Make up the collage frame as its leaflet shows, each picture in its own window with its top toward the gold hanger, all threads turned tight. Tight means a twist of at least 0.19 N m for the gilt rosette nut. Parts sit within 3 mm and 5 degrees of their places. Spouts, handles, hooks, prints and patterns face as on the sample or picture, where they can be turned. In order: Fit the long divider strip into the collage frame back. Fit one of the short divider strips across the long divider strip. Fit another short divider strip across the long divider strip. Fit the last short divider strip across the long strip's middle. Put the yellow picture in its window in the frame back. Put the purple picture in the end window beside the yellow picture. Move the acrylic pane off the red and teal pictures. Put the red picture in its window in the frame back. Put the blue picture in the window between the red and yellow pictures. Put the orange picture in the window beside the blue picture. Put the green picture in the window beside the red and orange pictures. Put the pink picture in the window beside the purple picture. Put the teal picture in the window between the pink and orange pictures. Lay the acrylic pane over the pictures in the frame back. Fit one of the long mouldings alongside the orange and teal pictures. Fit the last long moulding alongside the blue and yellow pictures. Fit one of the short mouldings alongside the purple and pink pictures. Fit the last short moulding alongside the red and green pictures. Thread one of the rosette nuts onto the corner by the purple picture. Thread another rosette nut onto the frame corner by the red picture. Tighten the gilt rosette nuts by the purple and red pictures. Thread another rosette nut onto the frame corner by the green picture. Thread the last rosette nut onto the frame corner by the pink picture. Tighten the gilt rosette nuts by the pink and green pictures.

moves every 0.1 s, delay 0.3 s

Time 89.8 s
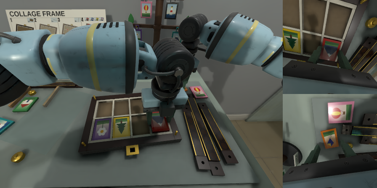C544 R541577350500600500526500404067e596532297 L514581302500600500599500514054e440520284

hold
hold
L500500500500499500510
L500500500500499500506
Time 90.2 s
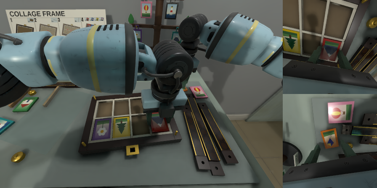C544 R541577350500600500526500404067e595532297 L514582302500600500599500514054e440520284

L500500500500500500500
hold
L500492500
L500477500
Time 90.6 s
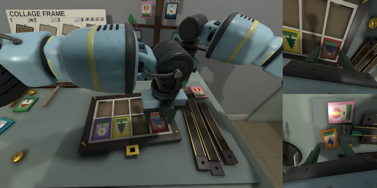C544 R541577350500600500526500404067e595532297 L514581302500600500599500514060e440520284

L490471497500504500507
L473477492500511500500
L456486488500518500500
L445494485500523500500
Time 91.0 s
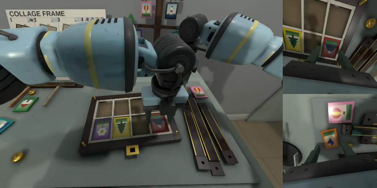C544 R541577350500600500526500404067e595532296 L514575302500600500599500514060e439516283

L440499483499525500500e439502486
L439501483499525500500e439504481
L438500483499525500500e441508477
L440500483499525500500e442510472
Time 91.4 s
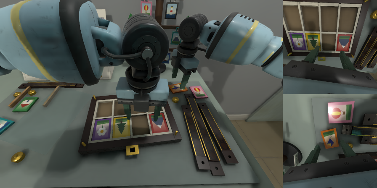C544 R541577350500600500526500404067e596532297 L495570296500600501599500485067e417516279

L440501483500525500500e446510467
L440500483500525501500e448513463
L439500483499525501500e449514457
L440501483499525500500e455513452
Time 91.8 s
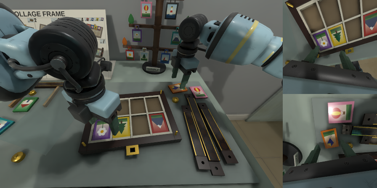C544 R541577350500600500526500404067e596532296 L465570287501600501584500446067e391519266

L440500483499525500500e458513447
L441500483500525500500e464516445
L441500484500525500500e469516442
L440500483500525500500e476514440
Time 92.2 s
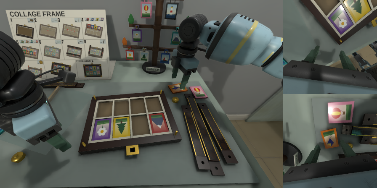C544 R541577350500600500526500404067e596532296 L439570279500600500558500419067e371525245

L440500484500525501500e482512440
L440500484500525501500
L441501484500525500500
L444503484500524500500
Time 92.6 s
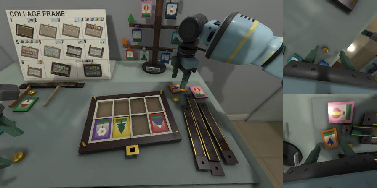C544 R541577350500600500526500404067e596532297 L416570273501600501529500404067e360532218

L456510488500519501500
L476522494500510501500
L492523499500504501500
L499512500
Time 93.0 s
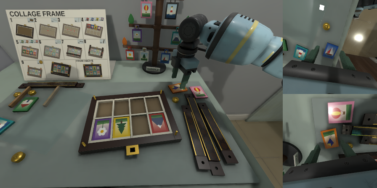C544 R541577350500600500526500404067e596532297 L390572265501600500492501400067e358537197

hold
hold
hold
hold
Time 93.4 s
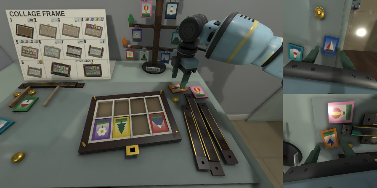C544 R541577350500600500526500404067e595532297 L388578264500600500488500401067e358538194

hold
L501500501
hold
hold
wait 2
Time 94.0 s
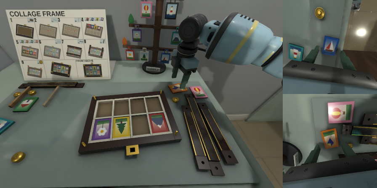C544 R541577350500600500526500404067e595532297 L388578264500600500488500401067e358538195

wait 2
L500508499
L499516499
L499520499499499499500
L500519500
L500511500
hold
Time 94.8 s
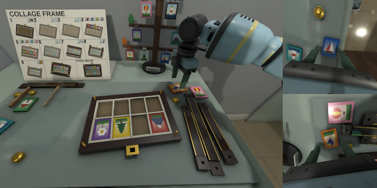C544 R541577350500600500526500404067e595532297 L388583264500600500488500401067e359538194

hold
L500500500500500500484
hold
hold
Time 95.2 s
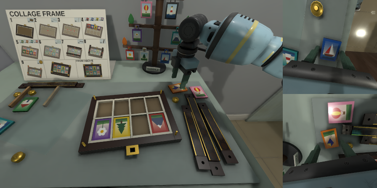C544 R541577350500600500526500404067e595532297 L388587264500600500489500401067e359538194

hold
hold
L500500500500500500496
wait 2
L500484500
L502468501500501500500
L512463504500504500500
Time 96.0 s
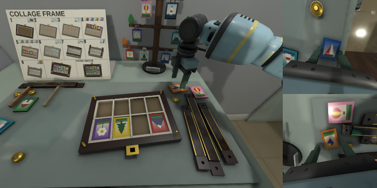C544 R541577350500600500526500404067e595532297 L388587264500600500489500401054e359538194

L524467507500508500500
L541478512500514501500
Re500499500 L554491516500518500500e503488550
L560499518500520500500e508486557
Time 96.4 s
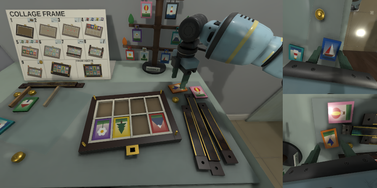C544 R541577350500600500526500404067e596532297 L391574265500600500485500401054e358537200

L561500519500521500500e513485561
Re501505500 L562501518500521499500e520487563
L562500519500521499500e525487562
L562500519500521499500
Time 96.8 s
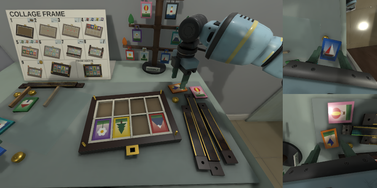C544 R541578350500600500526500404067e595532297 L417571274499600500456499410054e361531224

L561500519500521499500
L562501519500521499500
L562500519501521500500e548492550
L562500518501521500500e552491544
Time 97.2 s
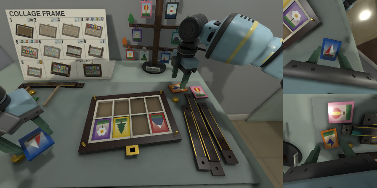C544 R541577350500600500526500404067e595533297 L444570282500600499430499429054e375526251

L562500519500521499500
L562500519500521499500
L561501519501520499500
L559502518501520500500e556499522
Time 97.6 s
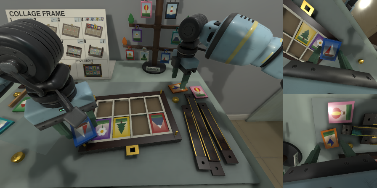C544 R541577350500600500526500404067e595533297 L471570291500600499411499454054e397524272

L552507516501518500500e551501516
L533518511501511499500e533509510
L513527506500504499500e512515505
L501519503500501499500
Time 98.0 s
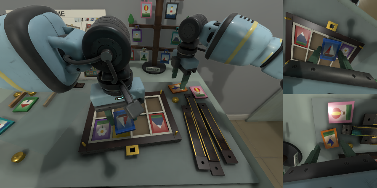C544 R541577350500600500526500404067e595533297 L493571298499600500402499479054e422524282

L499507500
hold
hold
hold
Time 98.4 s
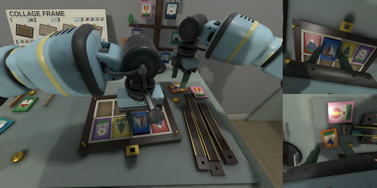C544 R541577350500600500526500404067e596533297 L499579300500600500401500486054e425528283

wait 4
L500501501
L500503502
L500505501
L500505500
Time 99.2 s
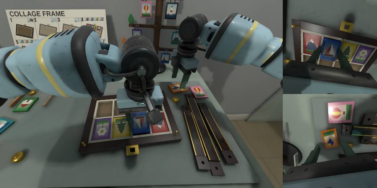C544 R541577350500600500526500404067e595533297 L499579300500600500401500486054e424528284

L500504500
L500504500
L500504500
L500500500
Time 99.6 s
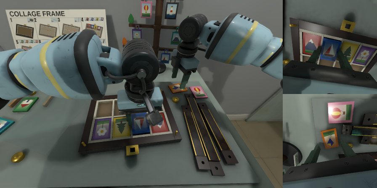C544 R541577350500600500526500404067e595533297 L499581301500600500401500486054e424529284

hold
hold
hold
hold
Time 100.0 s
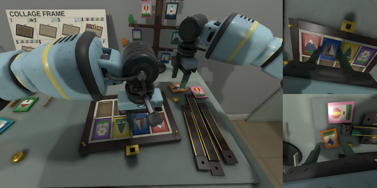C544 R541577350500600500526500404067e595533297 L499581300500600500401500486054e424530284

hold
hold
L499500500
L499500499
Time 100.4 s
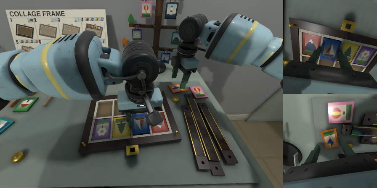C544 R541577350500600500526500404067e595533297 L499581301500600500401500486054e424530284

L499501500
L500501501
L501500502
hold
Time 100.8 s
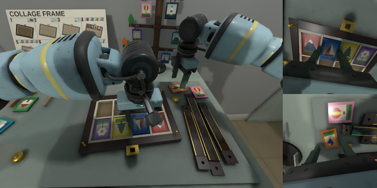C544 R541577350500600500526500404067e595533297 L499581300500600500401500486054e424530284

L501500501
L501500500
L500500499
hold
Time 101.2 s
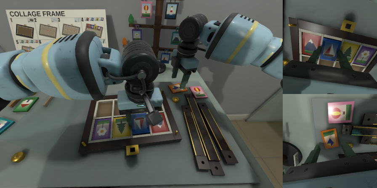C544 R541577350500600500526500404067e595533297 L499582301500600500401500486054e425530284

L499501500
L500501501
hold
L500501500
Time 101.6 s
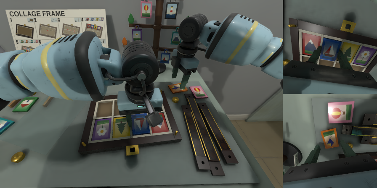C544 R541577350500600500526500404067e595533297 L499582300500600500401500486054e424530284

hold
hold
R500501500 L500500500500500500510
R500508498 L500500500500500500506
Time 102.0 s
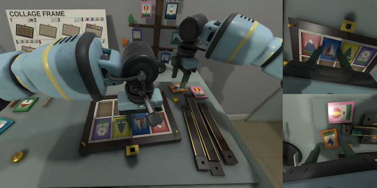C544 R541577350500600500526500404067e595533297 L499582300500600500401500486054e424530284

R500515497500501500500 L500498500
R501518498 L500489500
R501517499 L500481500
R500510499 L500486500
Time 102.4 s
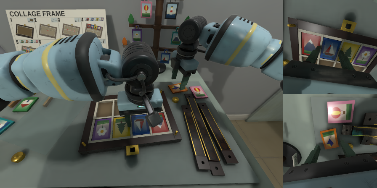C544 R541580349500600500526500403067e596535296 L499582300500600500401500486060e424530284

hold
L500500500
R500500501500500500485
hold
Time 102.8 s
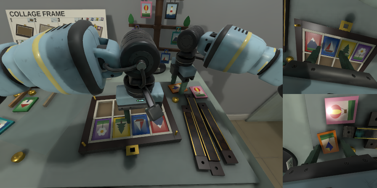C544 R541585349500600500526500403067e597537296 L499577301500600500401500486060e424527283

R500500500
R500500500500500500496
hold
R500500500
hold
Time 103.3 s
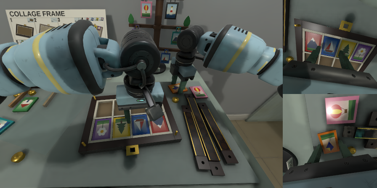C544 R541585349500600500526500403054e597537296 L499577301500600500401500486060e425527283

hold
R500485500 L496488501500497500505
R498471499500499500500 L489478502500491500500
R490465493500491500500 L471482506500478500500
R480469486500482500500e493483501 L453493510500465500500
R468481479500471500500e487488504 L442499513500457500500
R459492472500462500500e484495505 L440500513500455500500
